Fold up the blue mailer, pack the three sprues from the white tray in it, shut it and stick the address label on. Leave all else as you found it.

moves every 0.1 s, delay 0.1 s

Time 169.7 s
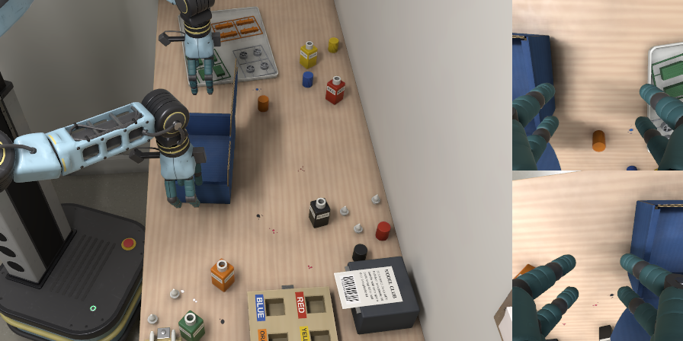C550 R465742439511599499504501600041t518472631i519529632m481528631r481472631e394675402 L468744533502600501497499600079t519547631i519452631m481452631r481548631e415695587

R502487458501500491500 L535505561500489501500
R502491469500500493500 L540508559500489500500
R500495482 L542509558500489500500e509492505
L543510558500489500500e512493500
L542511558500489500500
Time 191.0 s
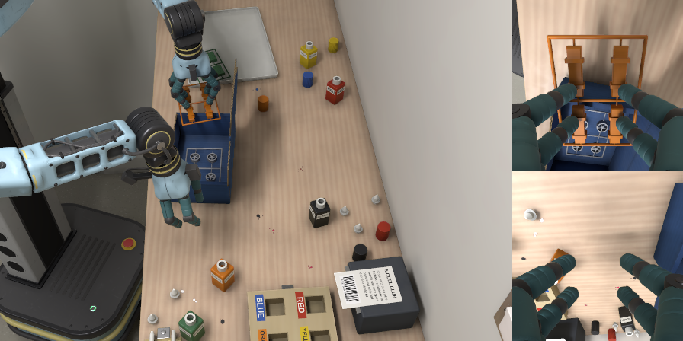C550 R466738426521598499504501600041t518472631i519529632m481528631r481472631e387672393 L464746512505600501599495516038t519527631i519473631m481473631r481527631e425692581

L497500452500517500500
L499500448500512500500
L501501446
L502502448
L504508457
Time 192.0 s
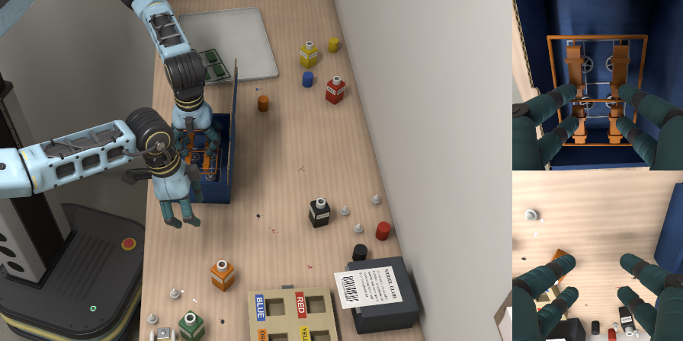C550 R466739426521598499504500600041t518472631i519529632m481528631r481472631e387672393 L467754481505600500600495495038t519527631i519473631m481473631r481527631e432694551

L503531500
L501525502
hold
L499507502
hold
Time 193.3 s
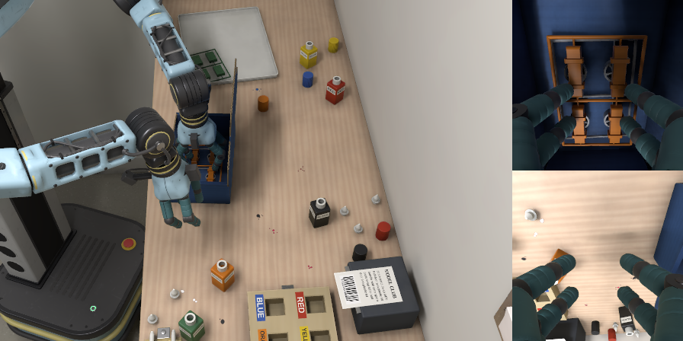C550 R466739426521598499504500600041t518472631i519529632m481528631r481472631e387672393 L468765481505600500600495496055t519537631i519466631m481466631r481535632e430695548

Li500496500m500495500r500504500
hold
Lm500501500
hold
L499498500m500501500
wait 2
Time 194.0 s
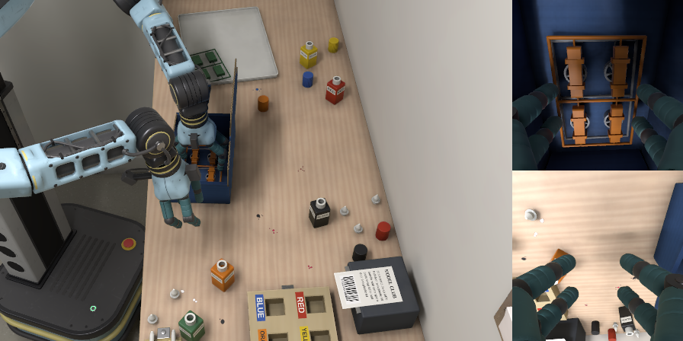C550 R466739426521598499504500600041t518472631i519529632m481528631r481472631e387672393 L468765481505600500600495496073t519544631i519455631m481455631r481544631e430695548

L500498501
L500495501
L500488501
L498480501
L497473501
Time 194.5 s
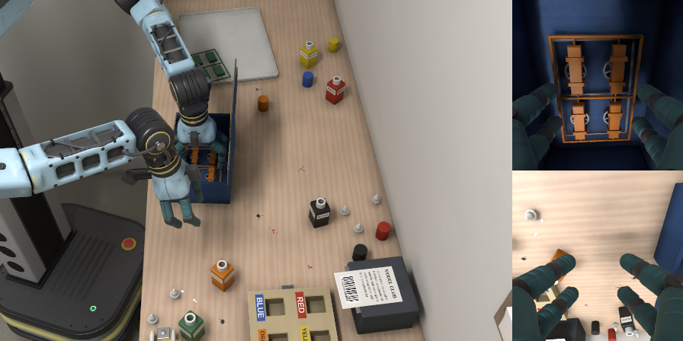C550 R466739426521598499504500600041t518472631i519529632m481528631r481472631e387672393 L468763480505600500600495496073t519544631i519455631m481455631r481544631e430695548

L494467502
L492462504
L491465512500499500500
L493474523500497501500
L495485538500495501500
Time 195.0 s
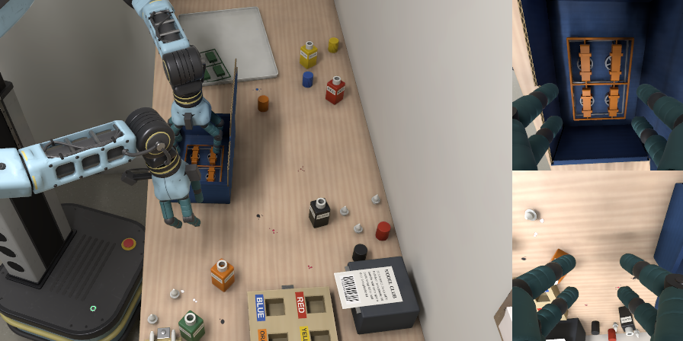C550 R466739426521598499504500600041t518472631i519529632m481528631r481472631e387672393 L466749482506600499600494496073t519544631i519455631m481455631r481544631e432694552

L498493554500493501500e491503545
L499497565500492501500
L500499572501491502500
L500500574501490502500
L500500574501490502500
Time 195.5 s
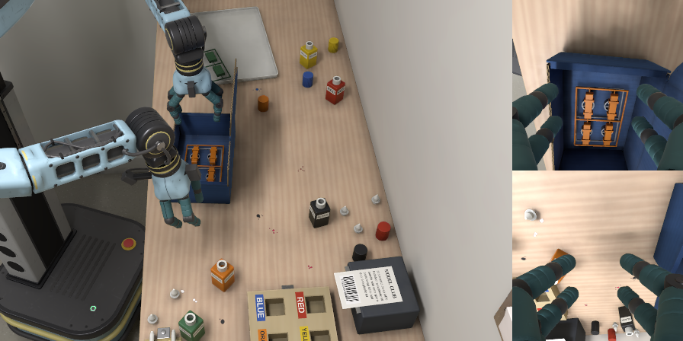C550 R466739426521598499504500600041t518472631i519529632m481528631r481472631e387672393 L465747505504600499600496506073t519544631i519455631m481455631r481544631e428694571

L500500574500490501500
L500500574500490501500
L500501574500490501500
L500502574501491502500
L501504573501491502500
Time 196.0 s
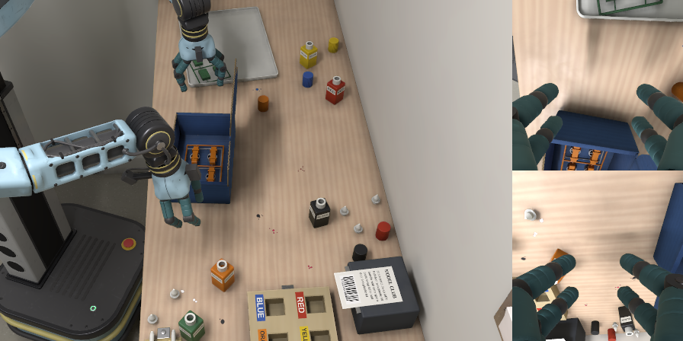C550 R466738426521598499504500600041t518472631i519529632m481528631r481472631e387672393 L466747534502600499598498520073t519544631i519455631m481455631r481544631e421686595

L501506572501491501500e482464539
L502508571500490501500
L502510570500490501500
L502515562500492501500
L502521547501494500500
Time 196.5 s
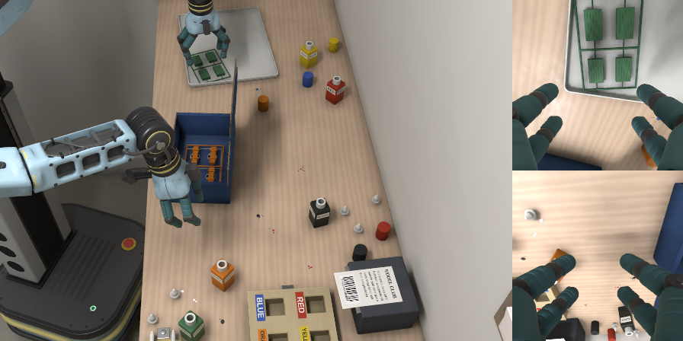C550 R466738426521598499504500600041t518472631i519529632m481528631r481472631e387672393 L466751563500600499594500533073t519544631i519455631m481455631r481544631e414671611

L501522529
hold
L499507505
L499502502
hold
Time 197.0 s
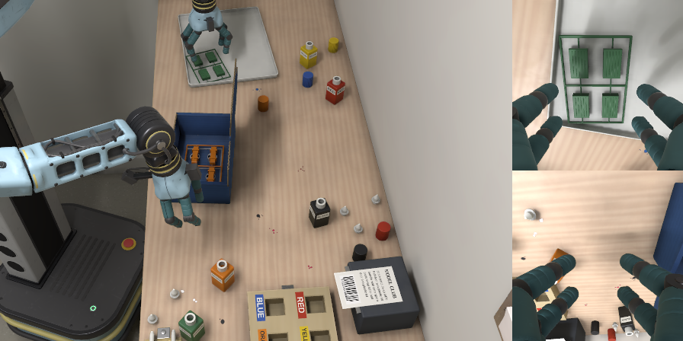C550 R466738426521598499504500600041t518472631i519529632m481528631r481472631e387672393 L467757573500600500593500537073t519544631i519455631m481455631r481544631e412668614

L498500500500500500500
hold
L498504500
L497513500
L497519501
L497520501
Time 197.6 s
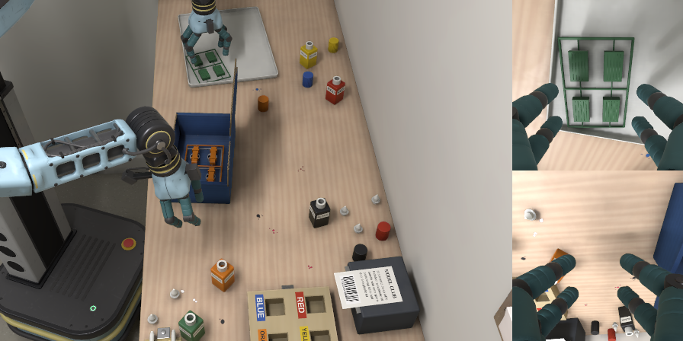C550 R466738426521598499504500600041t518472631i519529632m481528631r481472631e387672393 L467760573500600500593500537073t519544631i519455631m481455631r481544631e412669613

L498518500
L498516500
L498513500
hold
hold
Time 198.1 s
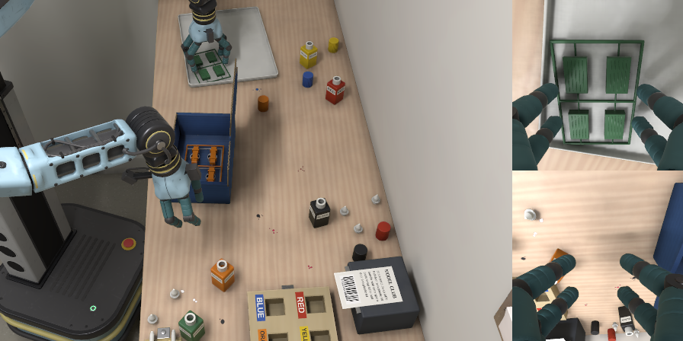C550 R466738426521598499504501600041t518472631i519529632m481528631r481472631e387672393 L466767573500600500593500537073t519544631i519455631m481455631r481544631e411674611

hold
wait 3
Lt500495500i500505500m500505500r500496500
hold
Lt500495500i500505500m500505500r500496500
Lt500495500i500505500m500505500r500496500
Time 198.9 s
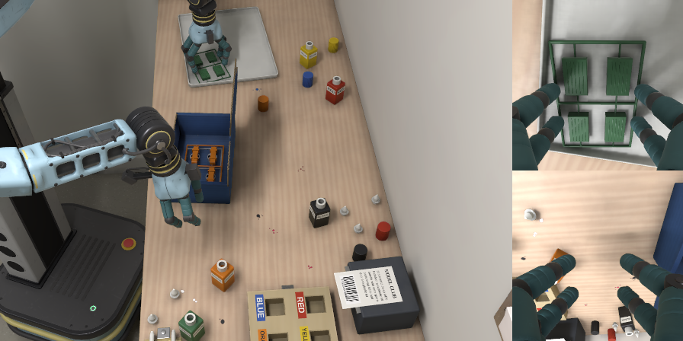C550 R466738426521598499504500600041t518472631i519529632m481528631r481472631e387672393 L466767573500600500593500537067t519541631i519458631m481458631r481542631e411674610

Lt500495500i500505500m500505500r500495500
Lt500495500i500505500m500505500
Lt500495500i500505500m500505500r500495500
Lt500495500i500505500m500505500r500495500
Lt500495500i500505500m500505500r500495500
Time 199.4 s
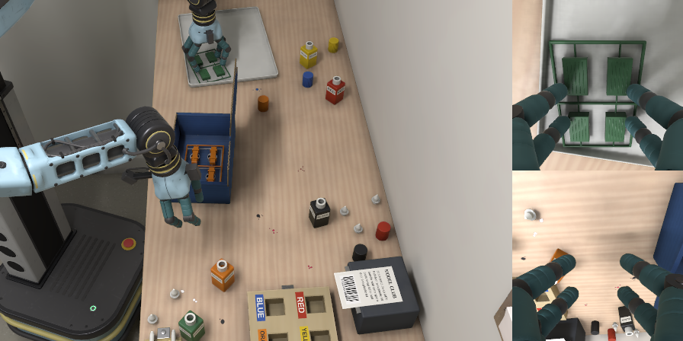C550 R466738426521598499504500600041t518472631i519529632m481528631r481472631e387672393 L466767573500600500593500537054t519534631i519464631m481464631r481536631e411674610

Lt500495500i500505500m500505500r500495500
Lt500495500i500505500m500505500r500495500
Lt500495500i500505500m500505500r500495500
Lt500500501i500505500m500505500r500494500
Lt500501500i500501500m500501500r500494500
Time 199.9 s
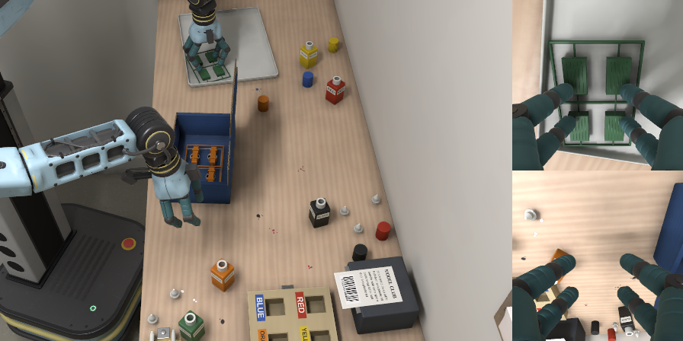C550 R466738426521598499504500600041t518472631i519529632m481528631r481472631e387672393 L466767573500600500593500537043t519528631i519470631m481470631r481531631e411674611

Lr500494500
Lt500495499i500506499m500506499r500493499
Lt500491498i500513497m500513497r500487496
Lt500487497i500519495m500519495r500481494
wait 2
L499499500
L499496500
L499491500
L499485499
L499477499
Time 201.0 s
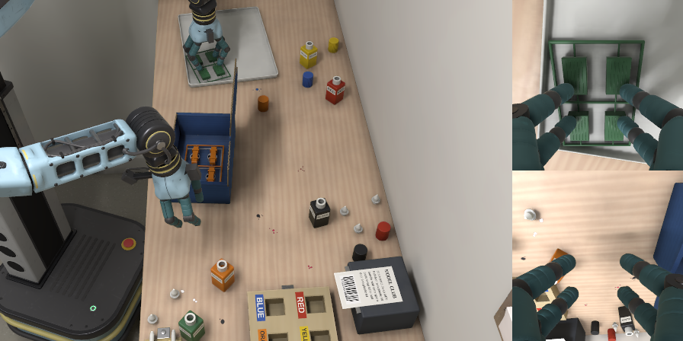C550 R466739426521598499504500600041t518472631i519529632m481528631r481472631e387672393 L466766573500600500593500537042t519528631i519470631m481470631r481528631e411673611

L498472499
L498476499
hold
hold
hold
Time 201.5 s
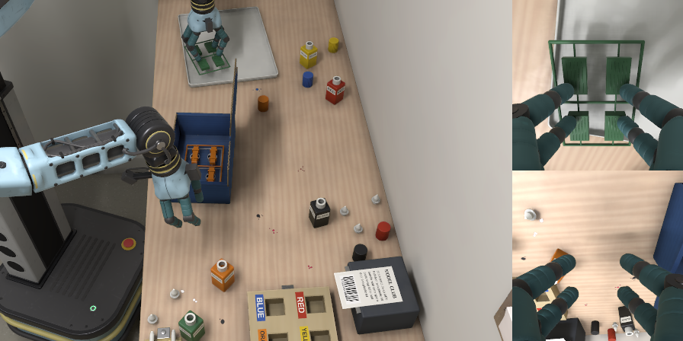C550 R466738426521598499504501600041t518472631i519529632m481528631r481472631e387672393 L466758573500600500593500537042t519528631i519470631m481470631r481528631e412667614

hold
hold
L499499500
L500499501
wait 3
L499499500
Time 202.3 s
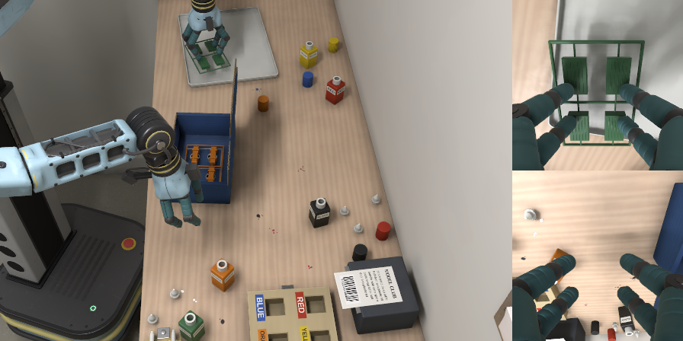C550 R466738426521598499504501600041t518472631i519529632m481528631r481472631e387672393 L467757573500600500593500537042t519528631i519470631m481470631r481528631e412667614

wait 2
L498486496
L498475489500501500500
L497472473500503500500
L496478456500506499500
L496483443500508499500
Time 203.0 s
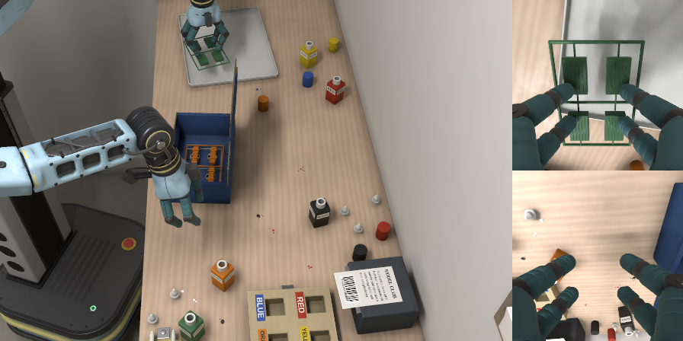C550 R466738426521598499504501600041t518472631i519529632m481528631r481472631e387672393 L466751569500600500594500535042t519528631i519470631m481470631r481528631e413664615

L496486435500509499500
L496488432500510499500
L495490430500511498500
L495493429500512498500
L495495429500513498500
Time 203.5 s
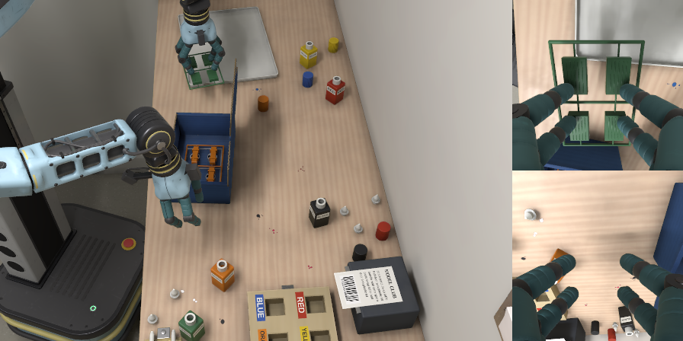C550 R466738426521598499504501600041t518472631i519529632m481528631r481472631e387672393 L465746543502600500597498523042t519528631i519470631m481470631r481528631e417678605

L495496429500514498500e518532448
L494498429500514498500
L495498429499514498500
L496499431500513498500
L497499433500510498500
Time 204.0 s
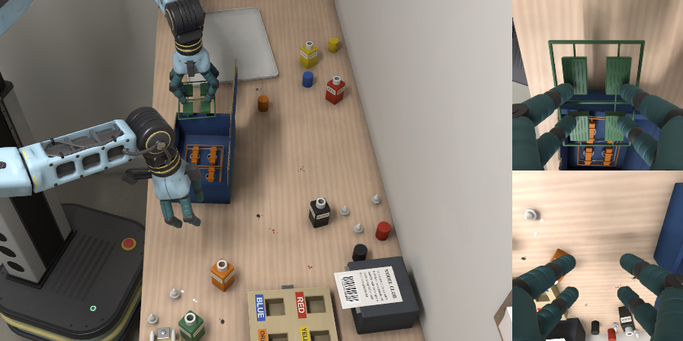C550 R466738426521598499504501600041t518472631i519529632m481528631r481472631e387672393 L464746515504600500600496504042t519528631i519470631m481470631r481528631e424691585

L498500436500507499500
L500500439499505499500
L502501444
L503505454
L505510465
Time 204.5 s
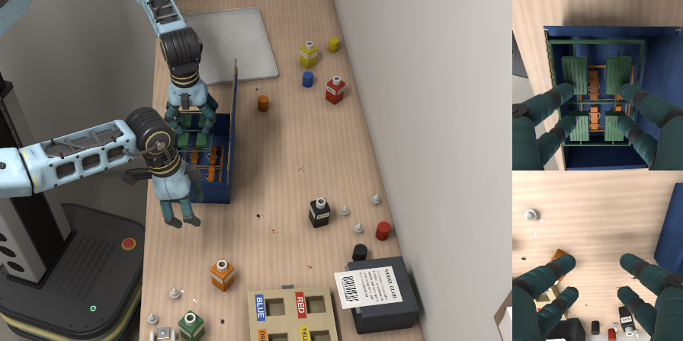C550 R466739426521598499504500600041t518472631i519529632m481528631r481472631e387672393 L464746490505600500600495495042t519528631i519470631m481470631r481528631e431694562

L507517476
L508524485
L508530492
L507533497
L505529499
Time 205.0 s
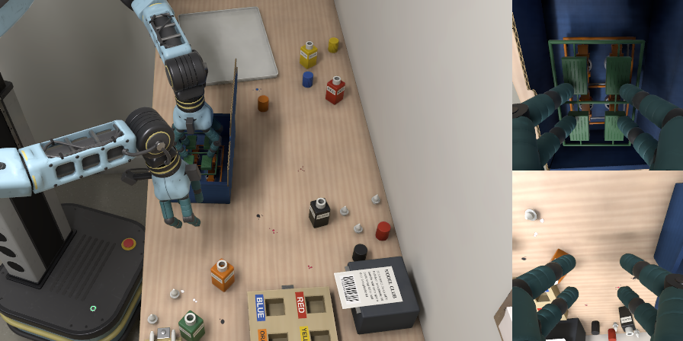C550 R466739426521598499504500600041t518472631i519529632m481528631r481472631e387672393 L467755481505600500600495495042t519528631i519470631m481470631r481528631e431694551

L502522500
L500513501
hold
hold
hold
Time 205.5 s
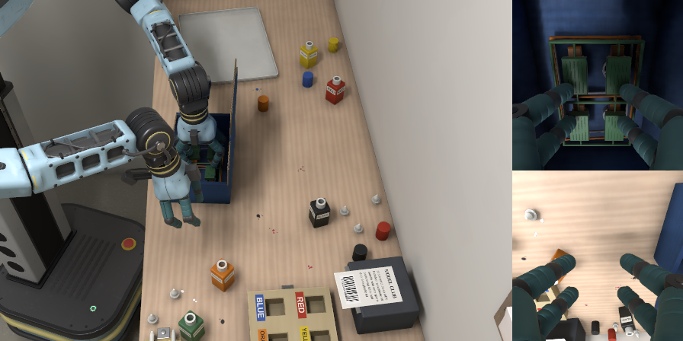C550 R466739426521598499504500600041t518472631i519529632m481528631r481472631e387672393 L468762481505600500600495495042t519528631i519470631m481470631r481528631e430695548

L499500501
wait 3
L499500501
hold
hold
Lt500490498i500516496m500516496r500484496
Lt500499500i500506499m500506499r500495499
Lt500509500i500494500m500493500r500508500
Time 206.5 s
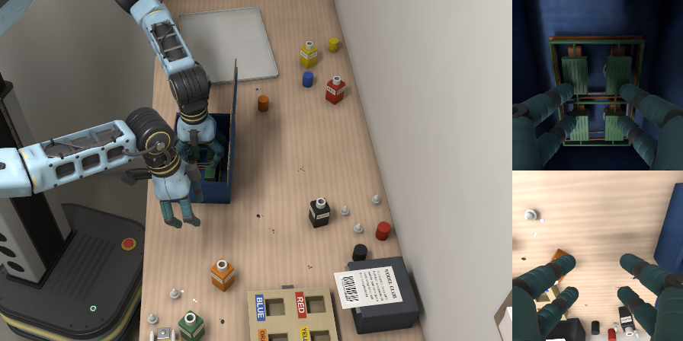C550 R466739426521598499504500600041t518472631i519529632m481528631r481472631e387672393 L468762481505600500600495495042t519528631i519470631m481470631r481528631e430695548

Lt500513500i500489500m500489500r500512500
Lt500513500i500487500m500486500r500514500
Lt500507500i500488500m500488500r500509500
Lt500502500i500491499m500495500r500504500
Li500495500m500499500
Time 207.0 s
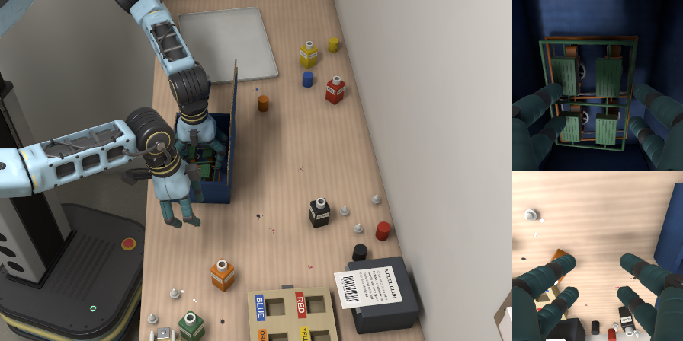C550 R466739426521598499504500600041t518472631i519529632m481528631r481472631e387672393 L468762481505600500600495495067t519542631i519458631m481458631r481541632e430695549

L499499501i500500499m500502500
Li500503500
hold
L499499501
R500497503500496500500 Lm500501500
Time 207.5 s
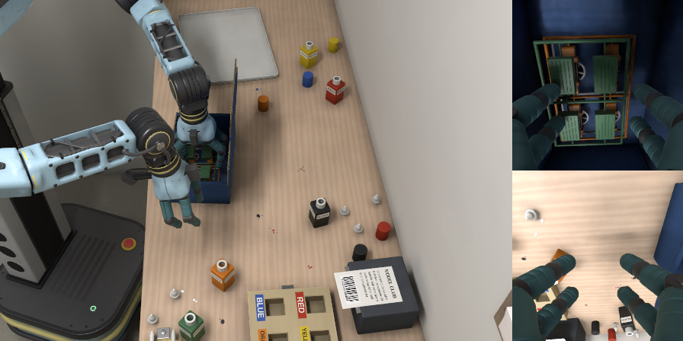C550 R466739426521598499504500600041t518472631i519529632m481528631r481472631e387672393 L468762481505600499600495495068t519542631i519457631m481458631r481541632e430695549

R502494506501488500500 L499498501
R504490509501482501500 L500495501m500501500
R505488511501478501500 L500490501i500501500
R505487512500476501500 L499484501
R505487512500476501500 L498478501
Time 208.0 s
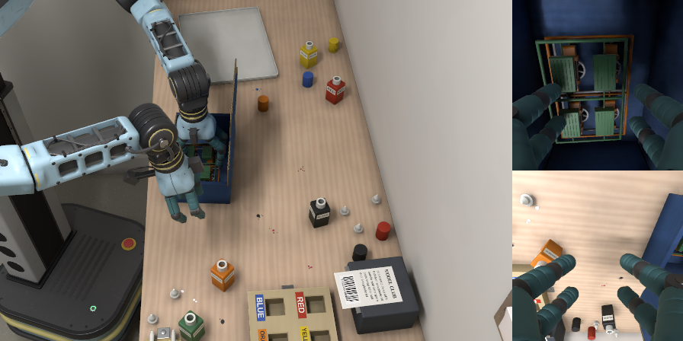C550 R467736428519598504485499599041t518472631i519529632m481528631r481472631e388671393 L468760481505600500600495495067t519542631i519458631m481459631r481541632e431694549

R505487512500476501500 L496471502
R505487512500476501500 L492465504
R505487513501476501500 L492462511499500501500e502500514
R505487513501475501500 L496461523498500503500
R506486513501475501500 L501461535496500504500
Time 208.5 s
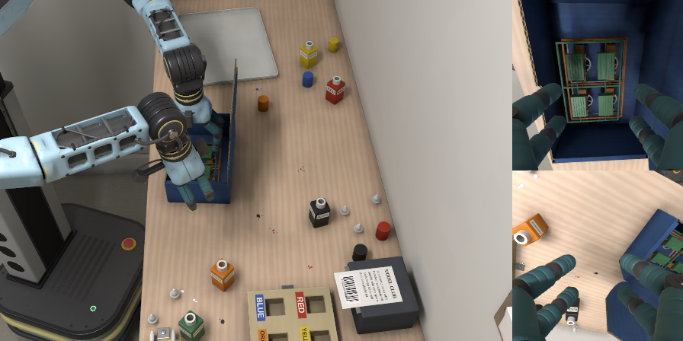C550 R469731433515598510453498588041t518472631i519529632m481528631r481472631e392668395 L466748483505600499600495495067t519542631i519458631m481459631r481541632e432694553

R506487513500476501500 L506459546495500505500
R506487513500476501500 L509458553494500505500
R505487513500476501500 L510457557493500506500
R505487512500476501500 L510457557493500506500
R505486512501476501500 L509457557493500506500
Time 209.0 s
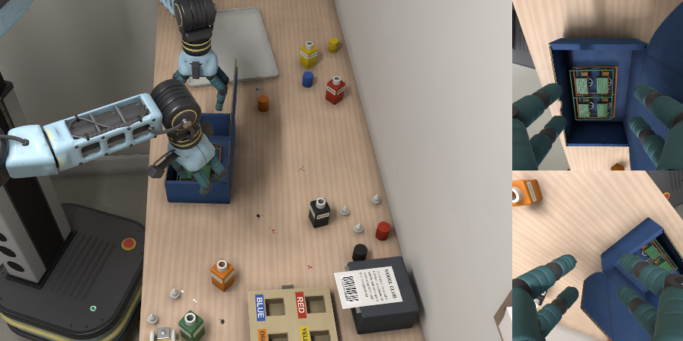C550 R472726438509598515426497567041t518472631i519529632m481528631r481472631e396666398 L469732501499600490600501496067t519542631i519458631m481459631r481541632e432692570

R505487511501476501500 L510461551494500506500e501477542
R505487512500476501500 L511468541496500505500e503477533
R505487512500475501500 L518477528497500504500
R505487512500476501500 L529486515
R505487511501476501500 L539492505
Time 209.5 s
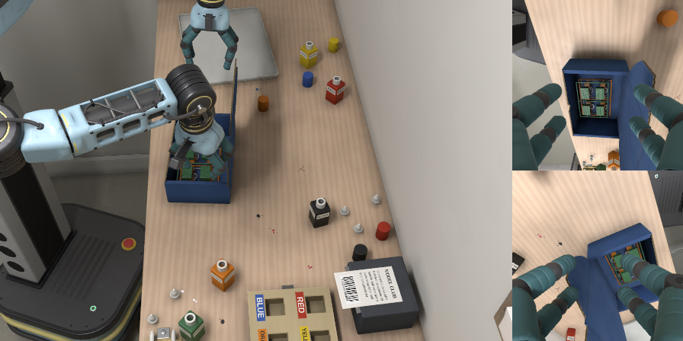C550 R474721443502598518408495539041t518472631i519529632m481528631r481472631e402663403 L474719518492598483600507495067t519542631i519458631m481459631r481541632e432684585

R505488511501476501500 L546496498
R507489510501478501500 L540498496
R511491509500481501500 L526499497
R519496507500486501500
R529501504
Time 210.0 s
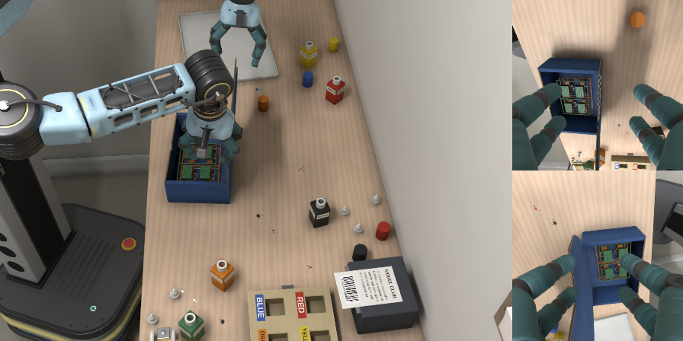C550 R478717447494598518401492509041t518472631i519529632m481528631r481472631e408660409 L489718518491598483600509495067t519542631i519458631m481459631r481541632e439680579

R528503502
R519503501
hold
hold
hold
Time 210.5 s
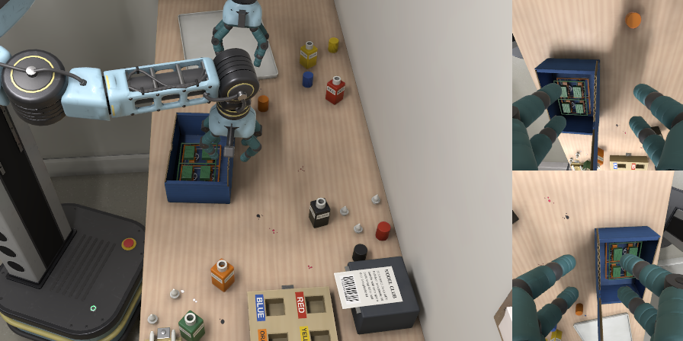C550 R487718448492598518400492504041t518472631i519529632m481528631r481472631e415657423 L490718518491598483600508495067t519542631i519458631m481459631r481541632e440680579

hold
hold
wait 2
R497498499 L499499499
hold
hold
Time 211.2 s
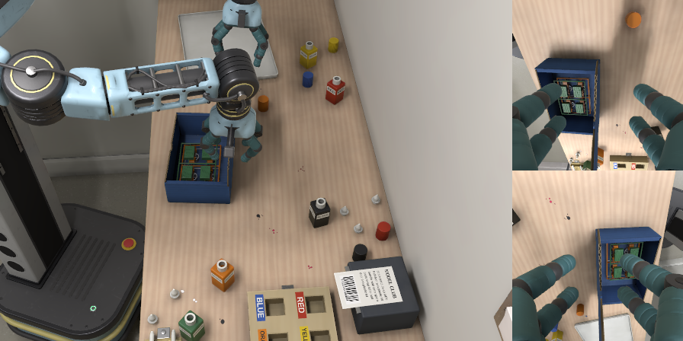C550 R487718448493598518400492504041t518472631i519529632m481528631r481472631e415657423 L490718518491598483600508495067t519542631i519458631m481459631r481541632e440680579

L498499499
hold
hold
R497509502t500502500i500495499m500496500r500503500 L497508498t500488500i500512500m500512500r500489499
R496518503500499499500t500508498i500486496m500488497r500512497 L496518497500500499500
R495525504t500503500i500494499m500495499r500505499 L495525495t500488500i500512500m500512500r500489500
